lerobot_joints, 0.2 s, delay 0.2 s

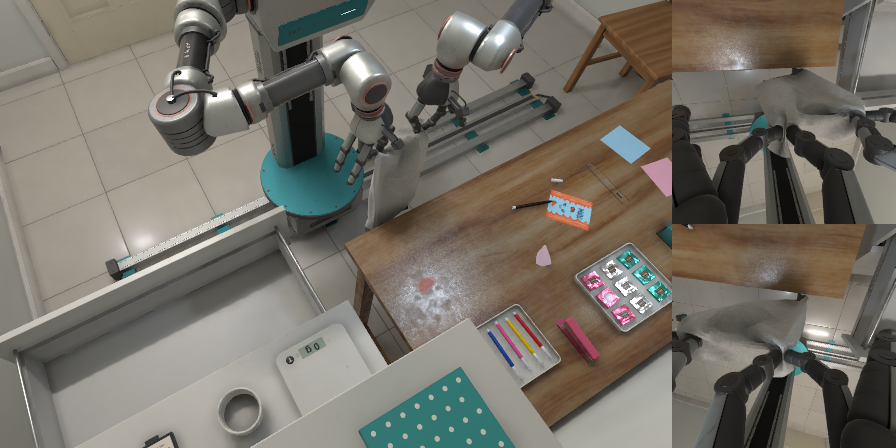R joints 90 34 -81 120 95 -86 166, 512 -79 1007, 0 19 -98, 19 -96 -19, 0, tips 0 -11 145, 23 100 132, 0 7 145, -23 99 132. L joints 103 27 -99 94 -74 76 -32, 515 43 1020, 0 -20 -98, -11 -97 20, 1, tips 0 11 145, 23 -100 131, 0 -8 145, -23 -100 131. Torso joints 667. Base. Camera 1046 -501 1857, -42 25 -87, 50 87 1
{"right_j1.pos": 90.3, "right_j2.pos": 34.2, "right_j3.pos": -81.5, "right_j4.pos": 120.2, "right_j5.pos": 95.4, "right_j6.pos": -86.3, "right_j7.pos": 165.6, "right_grip.pos": 0, "right_thumb_x.pos": 0.0, "right_thumb_y.pos": -10.5, "right_thumb_z.pos": 145.1, "right_index_x.pos": 23.0, "right_index_y.pos": 99.8, "right_index_z.pos": 131.7, "right_middle_x.pos": 0.0, "right_middle_y.pos": 7.2, "right_middle_z.pos": 144.6, "right_ring_x.pos": -23.0, "right_ring_y.pos": 98.9, "right_ring_z.pos": 131.7, "left_j1.pos": 103.2, "left_j2.pos": 27.1, "left_j3.pos": -99.3, "left_j4.pos": 93.8, "left_j5.pos": -73.6, "left_j6.pos": 75.7, "left_j7.pos": -31.9, "left_grip.pos": 1, "left_thumb_x.pos": 0.0, "left_thumb_y.pos": 10.7, "left_thumb_z.pos": 145.0, "left_index_x.pos": 23.0, "left_index_y.pos": -99.5, "left_index_z.pos": 131.0, "left_middle_x.pos": 0.0, "left_middle_y.pos": -8.0, "left_middle_z.pos": 145.1, "left_ring_x.pos": -23.0, "left_ring_y.pos": -100.1, "left_ring_z.pos": 131.4, "t1.pos": 667.5, "forward.pos": 0.0, "left.pos": 0.0, "turn_left.pos": 0.0}

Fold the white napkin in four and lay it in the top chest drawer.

{"right_j1.pos": 85.0, "right_j2.pos": 34.7, "right_j3.pos": -87.2, "right_j4.pos": 121.1, "right_j5.pos": 87.1, "right_j6.pos": -80.9, "right_j7.pos": 165.4, "right_grip.pos": 0, "right_thumb_x.pos": 0.0, "right_thumb_y.pos": -7.8, "right_thumb_z.pos": 143.7, "right_index_x.pos": 23.0, "right_index_y.pos": 102.3, "right_index_z.pos": 129.3, "right_middle_x.pos": 0.0, "right_middle_y.pos": 1.5, "right_middle_z.pos": 141.9, "right_ring_x.pos": -23.0, "right_ring_y.pos": 99.2, "right_ring_z.pos": 132.3, "left_j1.pos": 97.9, "left_j2.pos": 26.9, "left_j3.pos": -102.7, "left_j4.pos": 94.8, "left_j5.pos": -78.9, "left_j6.pos": 70.0, "left_j7.pos": -31.2, "left_grip.pos": 0, "left_thumb_x.pos": 0.0, "left_thumb_y.pos": 7.6, "left_thumb_z.pos": 143.9, "left_index_x.pos": 23.0, "left_index_y.pos": -99.7, "left_index_z.pos": 130.9, "left_middle_x.pos": 0.0, "left_middle_y.pos": -0.3, "left_middle_z.pos": 141.8, "left_ring_x.pos": -23.0, "left_ring_y.pos": -99.3, "left_ring_z.pos": 131.9, "t1.pos": 665.2, "forward.pos": 0.0, "left.pos": 0.0, "turn_left.pos": 0.0}
